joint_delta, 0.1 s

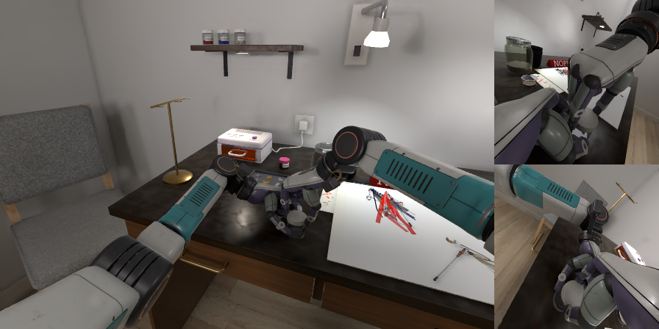R joints 95 6 -80 54 96 -60 -28, 677 116 54, 0 0 -100, 32 95 0, 18, tips 12 18 122, 15 71 123, 7 32 69, -8 28 64, -17 31 56. L joints 66 19 -18 47 86 -85 -11, 682 115 23, -43 -67 -60, -84 54 0, 15, tips 13 -21 121, 16 -71 123, 7 -32 70, -8 -29 64, -17 -31 56. Torso joints 222. Camera 182 35 409, 84 35 -42, 38 -93 0

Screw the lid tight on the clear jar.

R506514483535464525593485t509538485i506462486m500500500r500500499l500500500 L496502502505499504503485t506465486i507541484m500500500r500500499l500500501
